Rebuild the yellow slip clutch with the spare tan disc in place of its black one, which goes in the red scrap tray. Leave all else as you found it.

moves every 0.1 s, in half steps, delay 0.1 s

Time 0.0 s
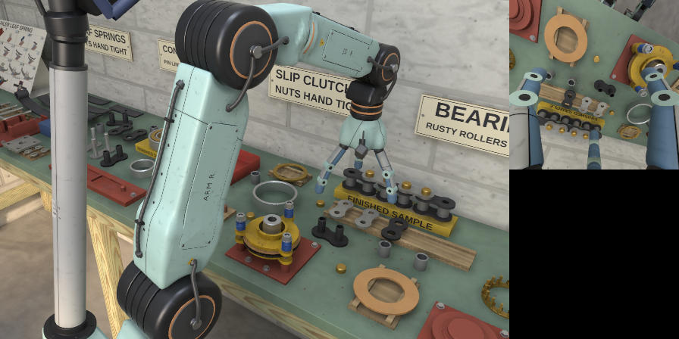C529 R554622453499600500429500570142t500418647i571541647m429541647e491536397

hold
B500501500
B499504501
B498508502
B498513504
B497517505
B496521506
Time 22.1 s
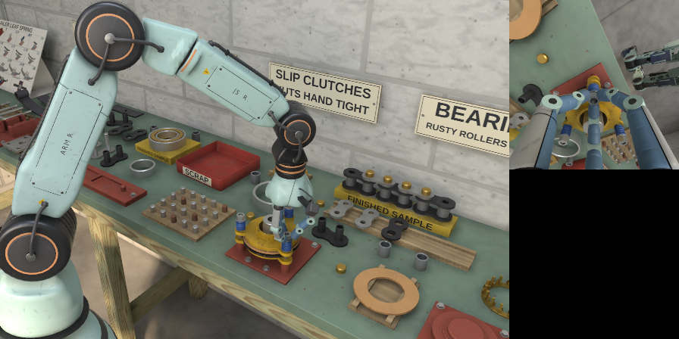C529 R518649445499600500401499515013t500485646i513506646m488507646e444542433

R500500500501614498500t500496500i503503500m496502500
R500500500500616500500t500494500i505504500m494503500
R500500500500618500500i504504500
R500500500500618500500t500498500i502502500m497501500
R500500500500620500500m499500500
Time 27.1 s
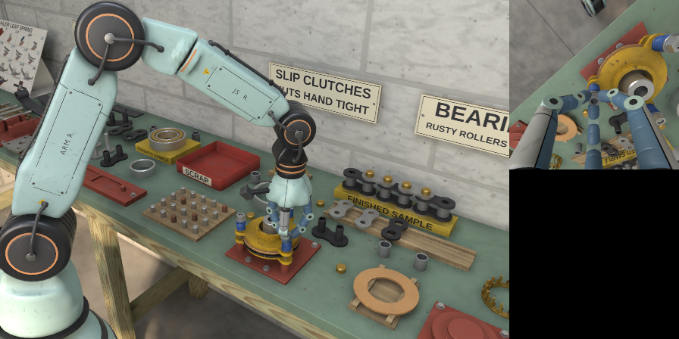C529 R518649445500600500515501599011t500486646i512508646m488506646e444542433

R498498499499388502500
R498498499499386502500
R498498499500390500500
R498498499500388500500
R498498499500390500500
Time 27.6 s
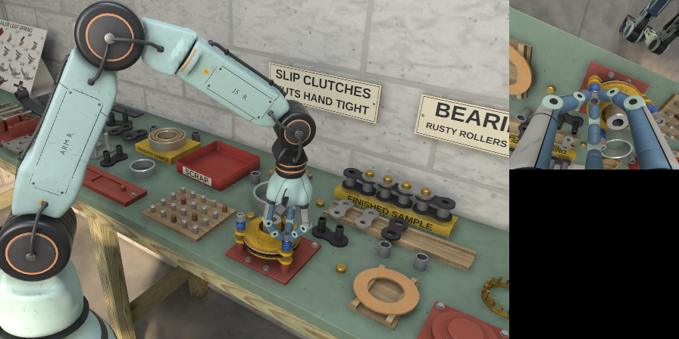C529 R518649445500600500416500554011t500486646i513507646m489507646e444542433

R498498499500396500500
R498498499500436500500
R498500499500476500500
hold
R499498497
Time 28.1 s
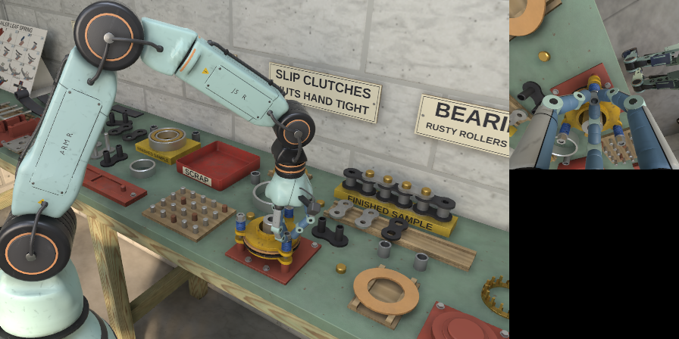C529 R518649445500600500400500506011t500486646i513506646m489507646e443542433

Rt500510496i488492493m512494494
R499498497500504500500t500503499i496497498m504498498
R499498497500514500500t500499500i501500500m499501500
R499500497500554500500t500497500i503502500m498502500
R500500500500594500500t500496499i504503499m496502499
R500500500500614500500t500494499i505503500m495503499
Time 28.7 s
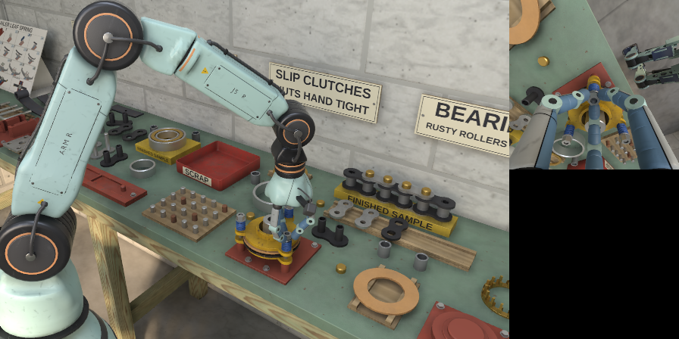C529 R518649444500600500406500533017t500483647i515507646m487509646e443542432

R500500500500618500500m495502500
R500500500500618500500t500498501i502502501
R500500500500618500500t500500501
R500500500500616500500
R500500500500618500500
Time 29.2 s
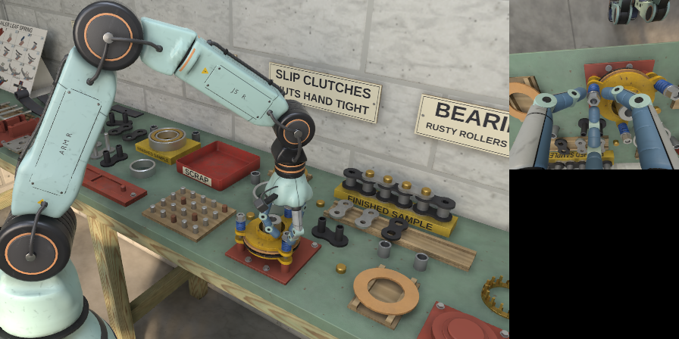C529 R518649445500600500477500597027t500478647i519511647m482511646e443542433

R500500500500618500500
R500500500500616500500
R500500500500616500500
R500500500500618500500
R500500500500618500500
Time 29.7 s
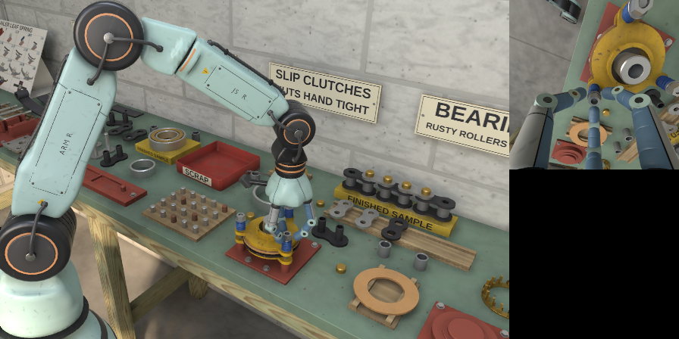C529 R518649445499600500584501554027t500479647i519511647m481511646e444542433

R500500500501616498500
R500500500501616498500
R500500500500618500500
R500500500500618500500
R500500500500616500500
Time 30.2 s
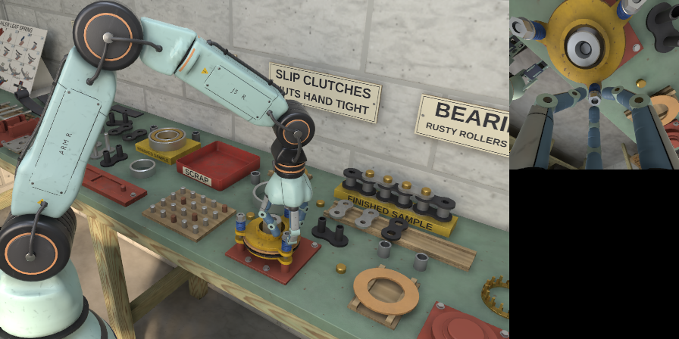C529 R518649445499600500586500449027t500479647i519511647m481511646e443542432

R500500500500618500500
R500500500500620500500
R500500500500620500500
R500500500498610499500
R500500500498566499500
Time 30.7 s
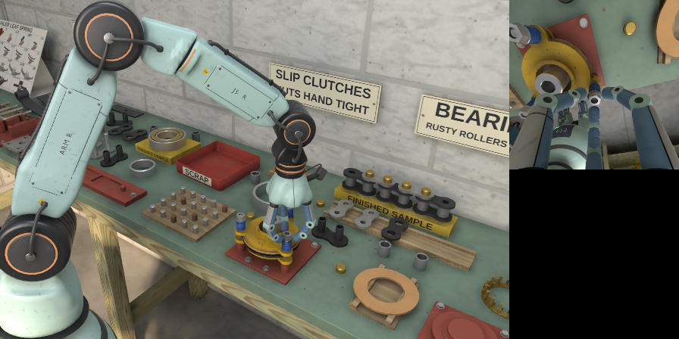C529 R518649445499600500503500400027t500479647i519511647m481511646e444542432

R500500500500522500500
hold
hold
R500500500500550500500t500506500i495497500m503498501
R500500500501594498500
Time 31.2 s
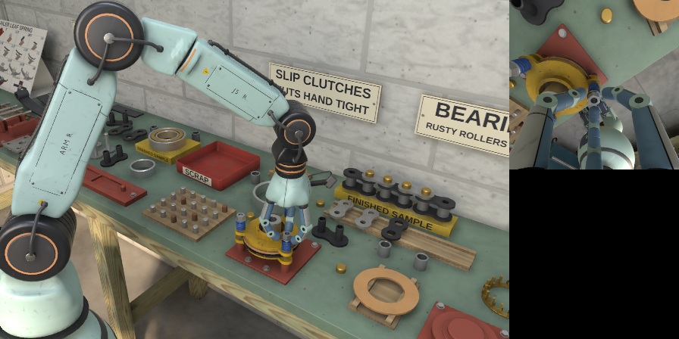C529 R518649444499600500469499405027t500479647i519511647m481511646e444542433

R500500500501582498500t500506499i495497499m504498500
R500500500500548500500t500506500i495497500m505497500
R500500500499500502500t500501500i495497500m505497500
R500500500500460500500i500500499m505497500
R498502499500436500500t500503498i497498498m502499499
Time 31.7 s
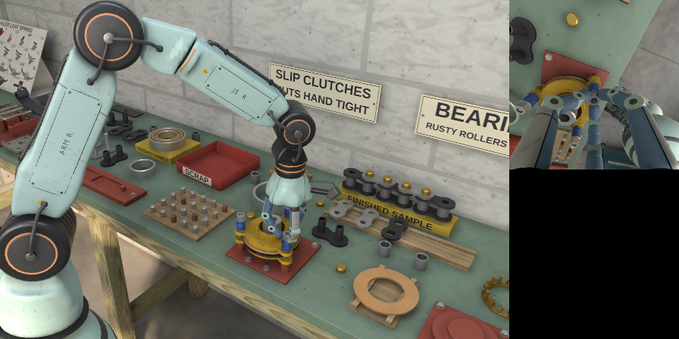C529 R518649445499600500430499429015t500485648i514508648m487508647e444542433

R500500500500422500500t500509496i491494495m507496495
R500500500500406500500t500513495i486491493m512494493
R500500500500396500500t500516493i482488490m517492490
R500500500500392500500i483488490
R500500500500392500500
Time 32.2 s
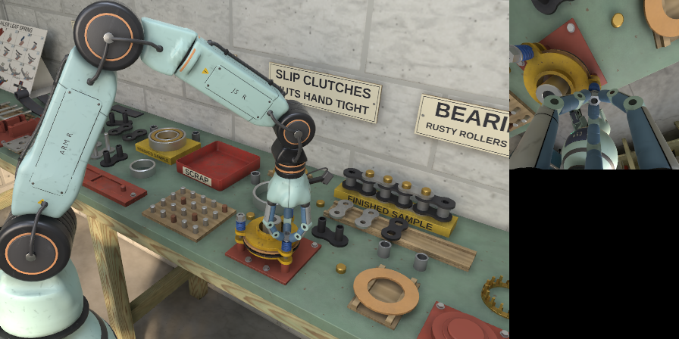C529 R518649445500600500511500401011t500486647i512508647m488506646e443542433

R500500500500392500500
R500500500499390502500i484487489
R500500500499390502500
R500500500500390500500
R500500500502392501500
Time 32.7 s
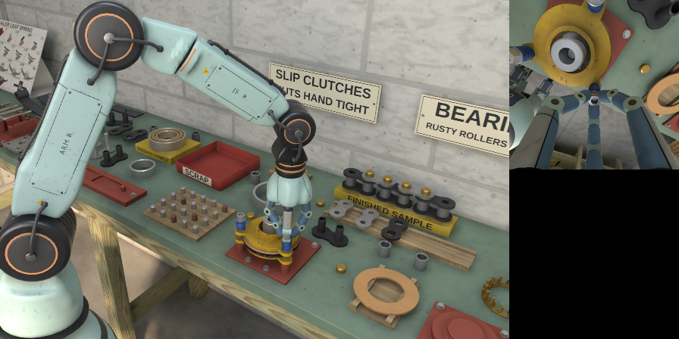C529 R518649445499600499587500450011t500487647i512508647m488507646e444542433

R500500500500390500500
R500500500500390500500
R500500500499390502500
R500500500499390502500
R497500501500390500500
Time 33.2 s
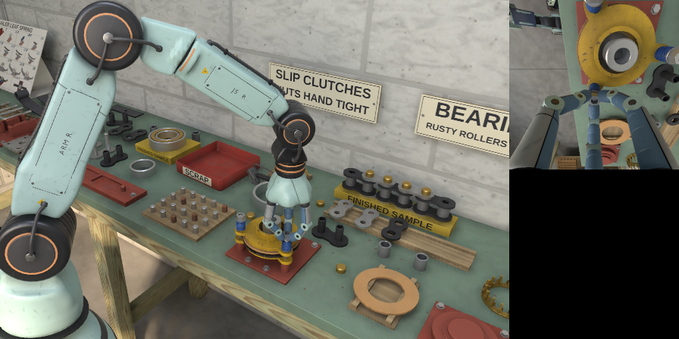C529 R518649444500600500581501558011t500487647i512508647m488507646e444542433

R497500501500392500500i485486489
R498500499499392502500
R498500499499392502500
R498500499500392500500
R498500499500390500500
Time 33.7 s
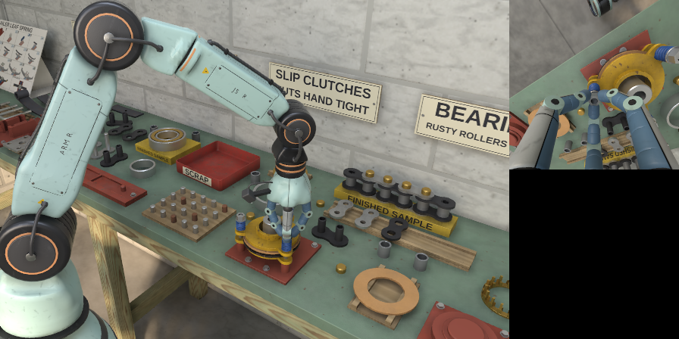C529 R518649445500600500502500600011t500487647i512507647m488507646e443542433

R498500499499390502500
R498500499499390502500
R498500499500390500500
R498500499500392500500t500515492m517493490
R498500499500396500500
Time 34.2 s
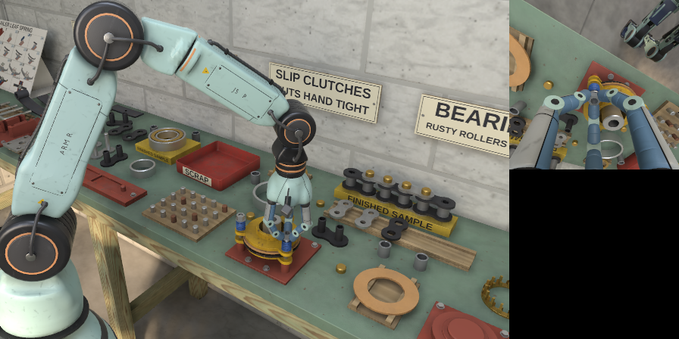C529 R518649445500600500410500544011t500486647i512507647m488506646e443542432

R498500499500434500500
hold
hold
R498500499499500502500
hold
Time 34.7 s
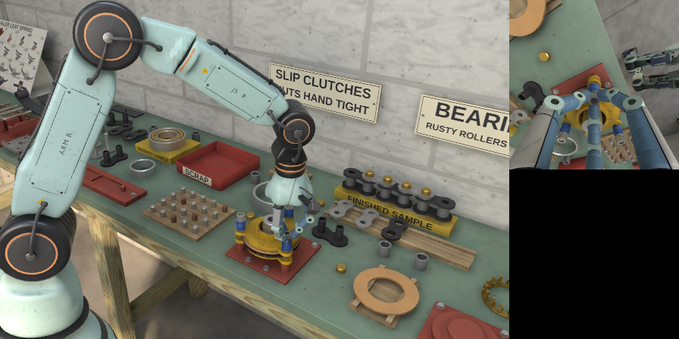C529 R518649445500600500400500506011t500486647i512507647m489507646e443542433

hold
R498500499500504500500t500512495i488490493m512495494
R498500499500514500500t500504498i496496498m504498498
R499500497500554500500t500499500i501501500m499500500
R499500497500596500500t500497500i502502500m497501500
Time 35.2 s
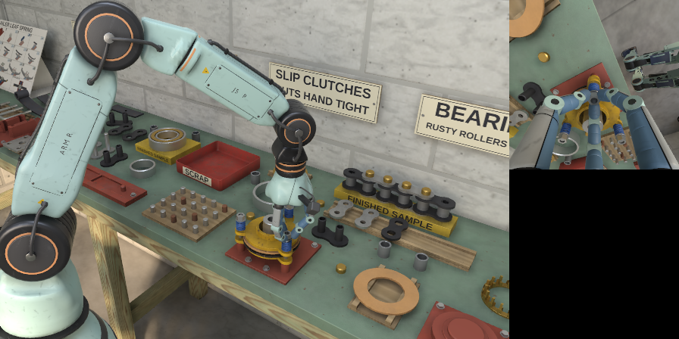C529 R518648445499600500400499510012t500486648i513506647m488507646e443542433

R500500500500614500500t500496500i504503500m496502500
R500500500500616500500t500493499i506504500m493503500
R500500500498618499500i504503500m493504500
R500500500498618499500t500498499m497502500
R500500500500618500500
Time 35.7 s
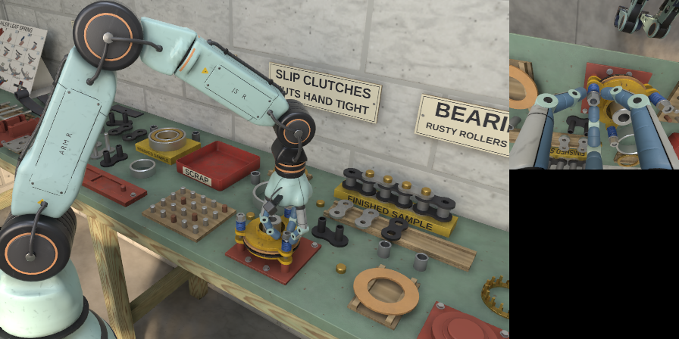C529 R518649444499600500456500590027t500478647i518510647m481511646e443542432

R500500500500618500500m501499500
R500500500500618500500t500501500m501499500
R500500500501616498500
R500498500501618498500
R500498500500620500500
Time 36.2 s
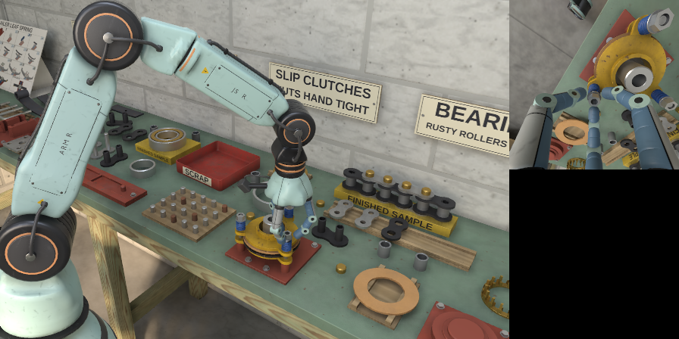C529 R518648445500600500569500572027t500478647i519511647m481511646e443542432

R500500500500620500500
R500502500500618500500
R500500500500618500500
R500500500500618500500
R500500500500618500500
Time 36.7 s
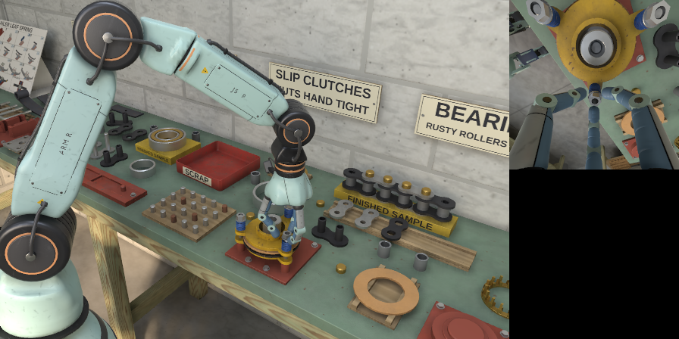C529 R518648445499600500595500470027t500479647i519511647m481511646e443542432

R500500500500620500500
R500500500501618498500
R500500500499618497500
R500498500500618500500
R500500500500610500500
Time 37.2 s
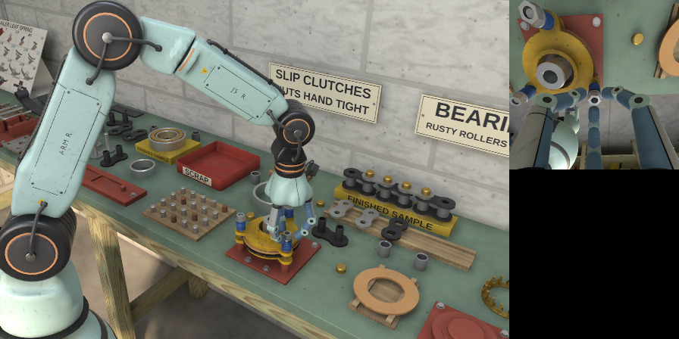C529 R518648444500600500525500403027t500479647i519511647m481511646e443542432

R500500500500570500500
R500500500500522500500
hold
hold
R500500500500550500500t500505500i495497499m504498500
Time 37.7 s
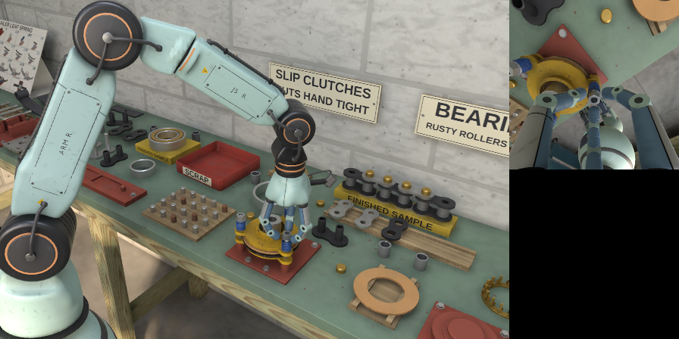C529 R518648444499600500473500404027t500479647i519511647m481511646e443542432

R500500500500596500500
R500500500500596500500t500505500i495497500m504498500
R500500500500574500500t500505500i496498500m504498500
R500500500500522500500t500501500i496498500m504498500
R500500500500470500500i499500500m504498500
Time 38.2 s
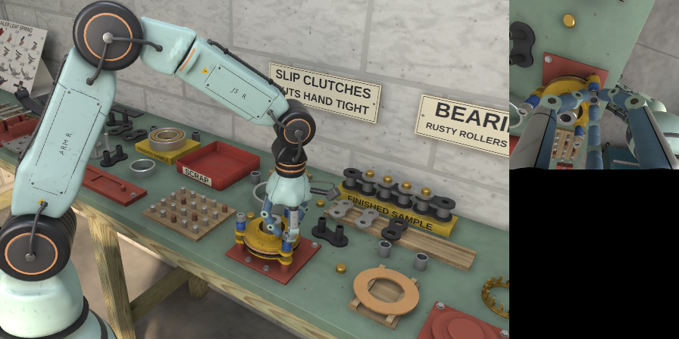C529 R518648445499600500420500439016t500484647i514508647m485508647e443542432

R500500500500436500500m505497500
R500500500500420500500t500505498i495496497m504498498
R500500500500406500500t500511496i489492494m510495494
R500500500500390500500t500515493i483489490m515493490
R500500500500384500500i483488489m516492490
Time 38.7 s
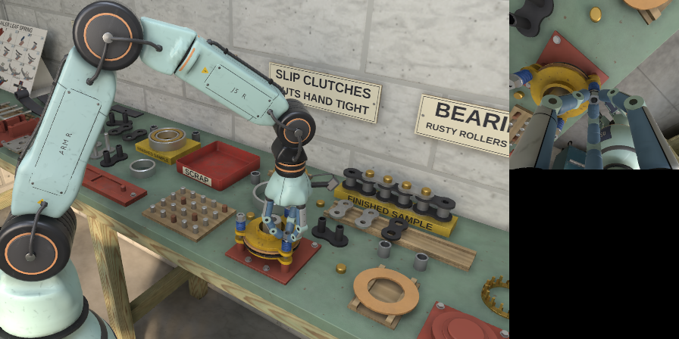C529 R518648445499600500467500406013t500485647i513508647m488506647e443542432

R500500500500384500500
R500500500500386500500
R500500500500384500500i484488490
R500500500499384502500
R500500500499384502500
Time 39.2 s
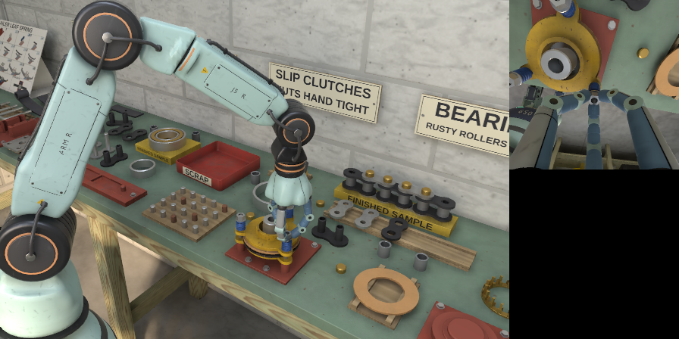C529 R518648444500600500576500435011t500486646i512508647m489506646e443542432

R499500502499384502500
R499500502500386500500
R498500499502386501500
R498500499499384502500i485488490m516493490
R497500501499384502500
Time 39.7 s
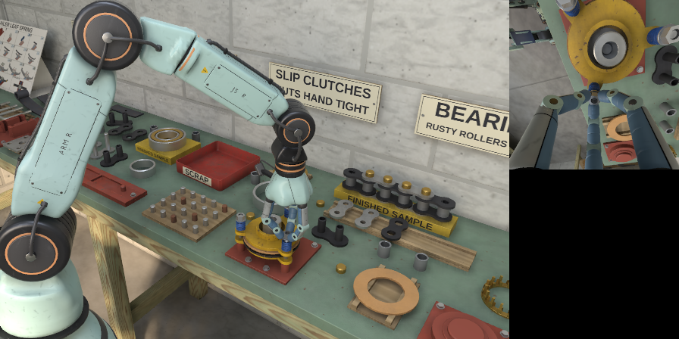C529 R518648444500600500596500527011t500486646i512508647m488506646e443542432

R497500501499384502500
R498500499500386500500
R498500499500386500500
R498500499500384500500
R498500499499384502500i486487490m517493490
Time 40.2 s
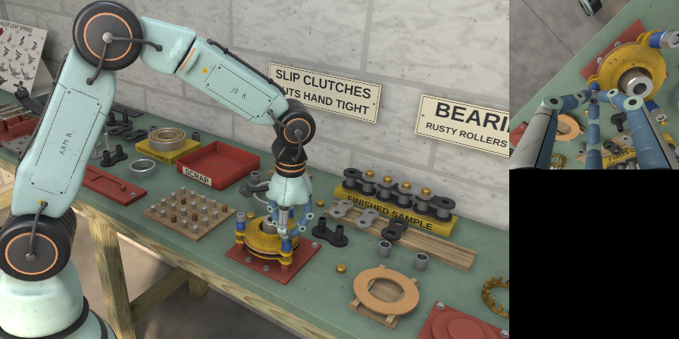C529 R518648445500600500509500600011t500486646i511508646m488506646e443542432

R498500499499384502500
R498500499500386500500
R498500499500386500500
R498498499500392500500
R498490499500432500500
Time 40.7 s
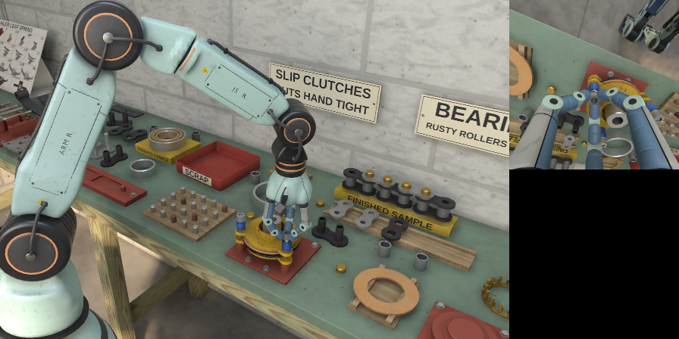C529 R518648445500600500422500563011t500486646i513506646m489507646e443542432

R499480497500482500500
R501474498500522500500t500511495i485491492m511493494
R506474495500550500500
R521482486500576500500
R536492474500594500500t500512494i482490489m512492492
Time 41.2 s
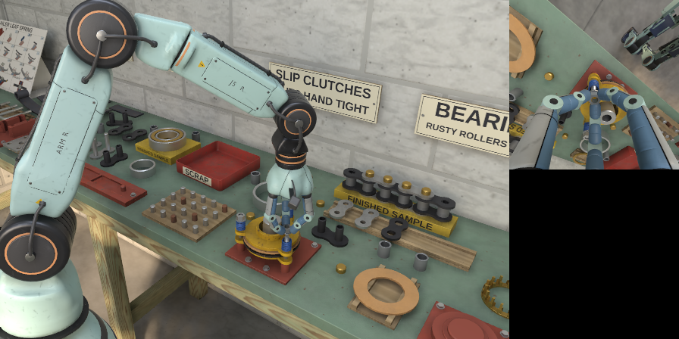C529 R518643444500600500416500554012t500486647i514506647m490508646e441541432

R544500466500602500500i481490489m513491492
R548500463500604500500
R548500463500606500500t500513494
R549502463498608499500
R544508468498606499500
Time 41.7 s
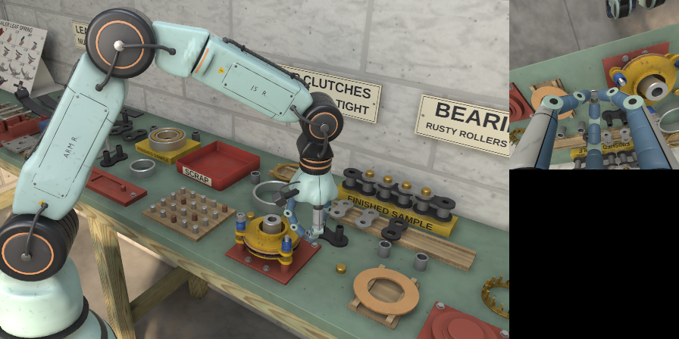C529 R531642434499600500505500600011t500486647i513507647m490507646e452546429

R536516474499606497500
R525530481501608498500
R514544490500608500500
R506552495500606500500
R500558500498606499500
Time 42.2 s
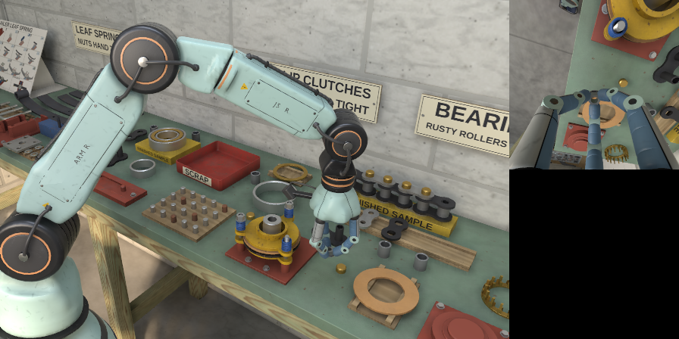C529 R538648429499600500582501558011t500486647i513507647m490507646e459550428

R497558501499602497500
R500554500501594498500
R500542500500572500500
R500532500500546500500
R500536500501522498500
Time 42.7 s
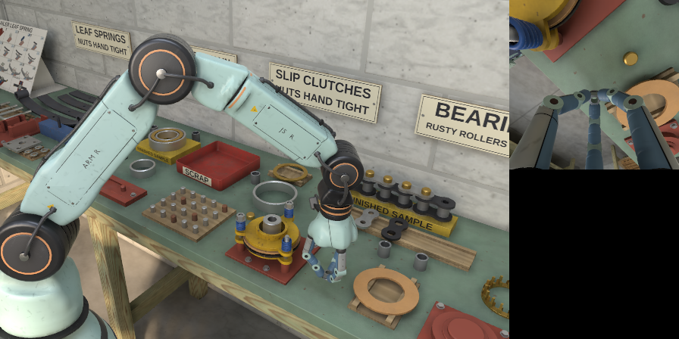C529 R538663429499600500596501473011t500486647i513507647m490507646e465555429

R498546499t501511495i484492491m510492494
R500542500500502500500t501509496i486493493m508494496
R500526500t501509495i486493492m508494495
R500512500t501509495
Rt501509495i487492492
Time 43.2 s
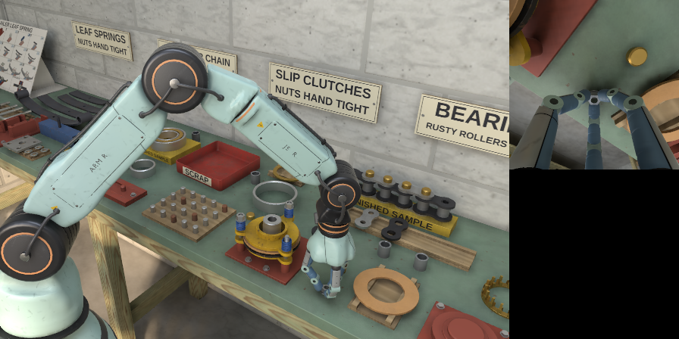C529 R538673429499600500593501463012t500486647i512507647m489507646e468558429

R500500500
hold
Rt501507497i490494495m507496496
Rt500502499i497498498m503499499
R500498500t500499500i501501500m499501500
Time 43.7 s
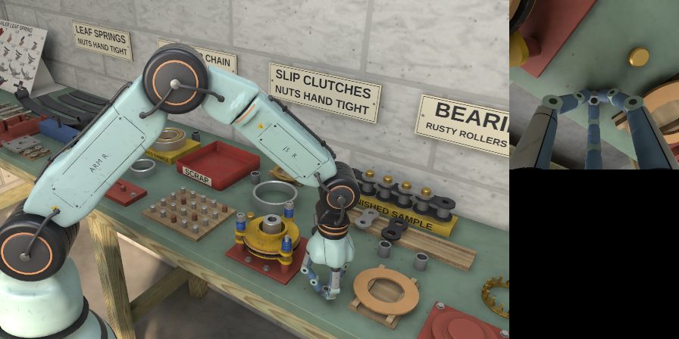C529 R538673429499600500593500463012t500486646i512508646m488506646e469558429

Rt500497500i503501500m497502500
R500496500t500495500i504502500m496502500
R500480500t500494500i505503500m495503500
R500462500t500496500i504502500
R500450500500504500500t500499500
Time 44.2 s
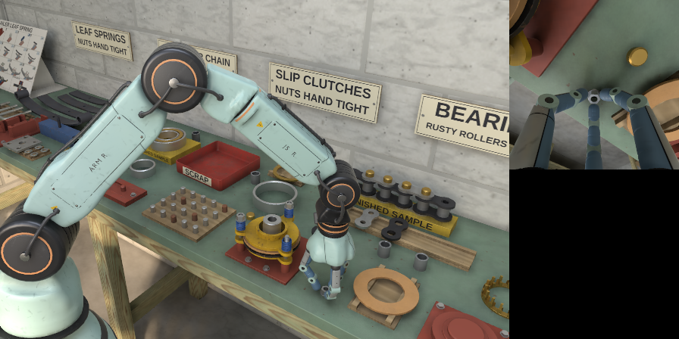C529 R538671429500600500593500463022t500480647i516510647m484509646e468557429

R500442500500512500500
R500424500500528500500
R498406506500546500500
R490410530500562500500
R479428558499570502500
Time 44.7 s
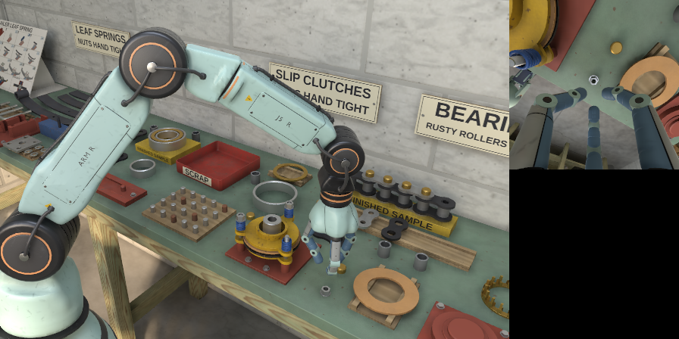C529 R538650430500600500579500439026t500479647i519511647m481510646e458549429

R467458590499568502500
R460486613500568500500
R457498623500568500500
R457500621500566500500
R460500613502562501500
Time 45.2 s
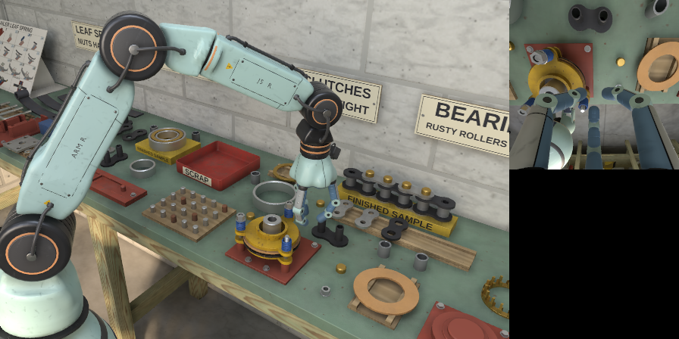C529 R529642454500600499533499406026t500479647i519511647m481510646e451547436

R466502594502552501500
R479512560502540501500
R489520528502526501500
R498514508502512501500
R499504502501504498500
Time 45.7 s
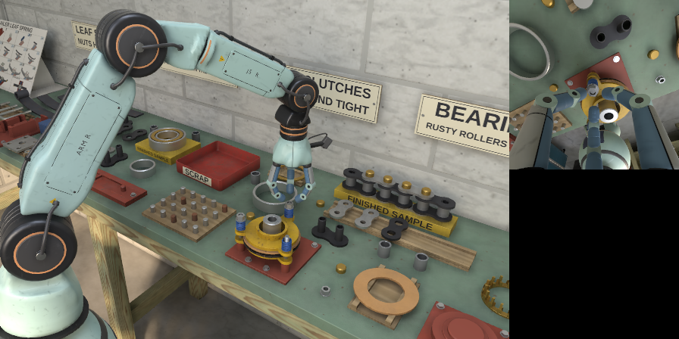C529 R522644475499600499491499400026t500479647i519511647m481510646e449548442

hold
hold
R500512500500496500500
R500524500500494500500
R500526500
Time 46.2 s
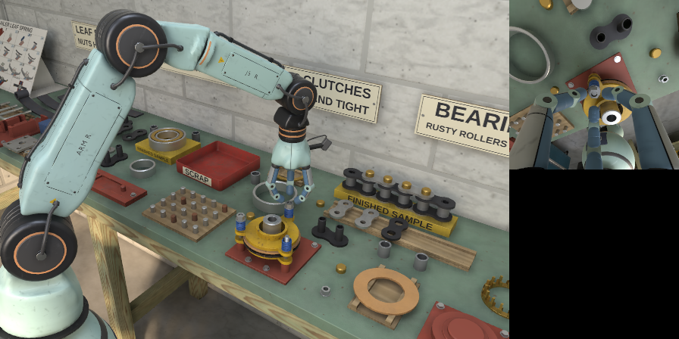C529 R521646476500600500490500401026t500479647i519511647m481510646e449548443

R500520500
R500512500
hold
hold
hold
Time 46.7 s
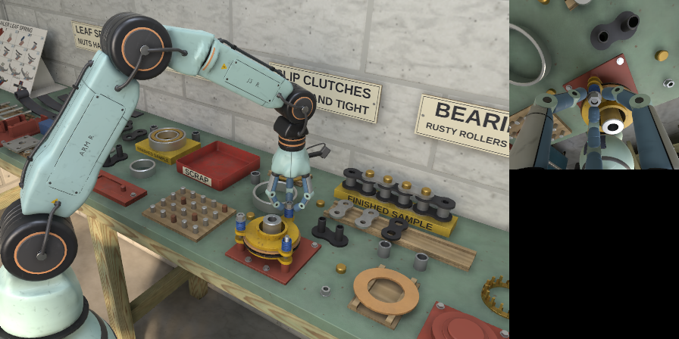C529 R521650476500600500491500400026t500479647i519511647m481510646e450549443

Rt500505500i496497500m504498500
hold
Rt500505500i495497500m504498500
Rt500505500i495497500m504498500
Rt500505500i497499500m504498500
Rt500500499i500500499m504498500
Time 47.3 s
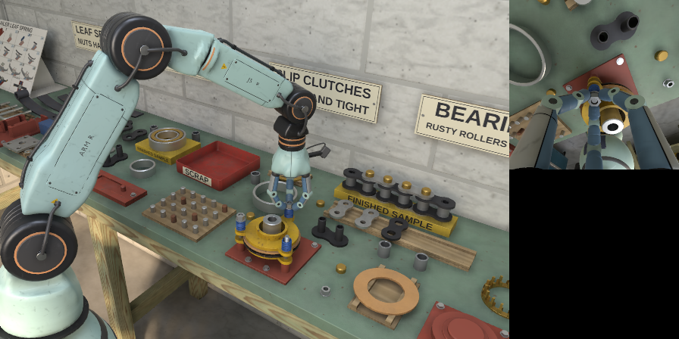C529 R521650476500600500491500400015t500485647i514508648m486508647e450549443

Rt500506497i491495495m507496496
hold
R500500500499498502500
Rt500507497m507496496
R500500500500498500500t500508496i492495496m508495495
Rt500509496i491494496m509494495
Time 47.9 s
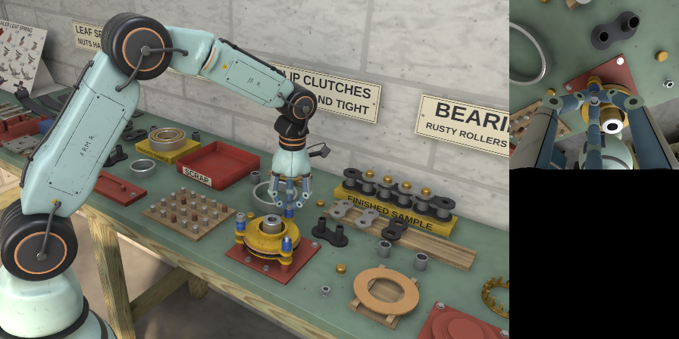C529 R521650476499600499492499400012t500486647i512507646m487507646e450549443

R498500499502498501500i490494495m510494494
R500500500502496501500t500510495i489493494m511493493
R500500500500496500500t500511495i488492494m512493493
R498500499500494500500t500512494i488492493m514492492
R498500499500494500500t500513493i487491492m515492491
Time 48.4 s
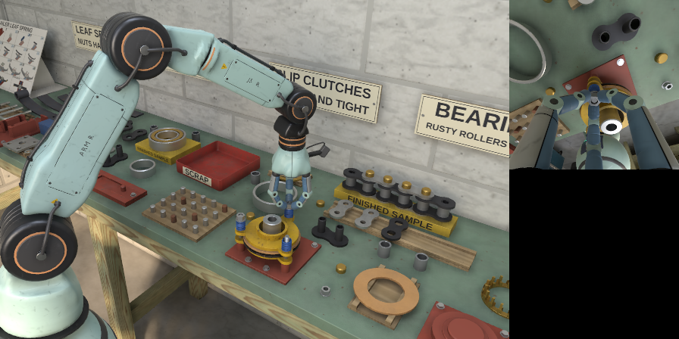C529 R521650476500600500496500400011t500486646i511507646m488506646e450549443

R500502500499494502500t500514493i486490492
R500500500499492502500t500514492i485490491m516491490
R498500499500490500500t500515492i484489490m518491489
R498500499502488501500t500516491i484488489m519491488
R498500499502488501500t500517491i483487488m520490487
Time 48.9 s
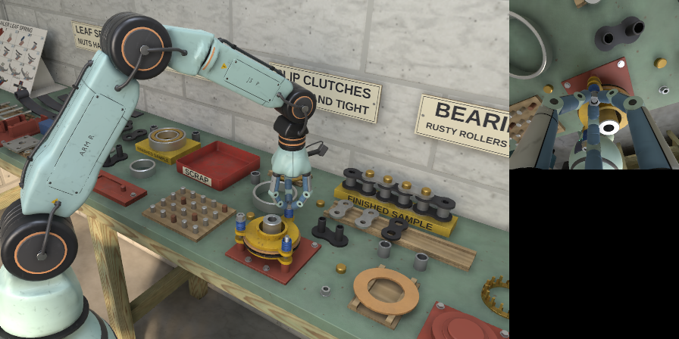C529 R521650476500600499503499400011t500487646i511508646m488506646e450549443

R498500499499486502500t500517490i482486487m521490486
R498500499499482502500t500518490i482485487m522490486
R498500499500480500500t500519489i481484486m523490485
R498500499500476500500t500520489i481482485m525490484
R498500499501466503500t500521488m526490483
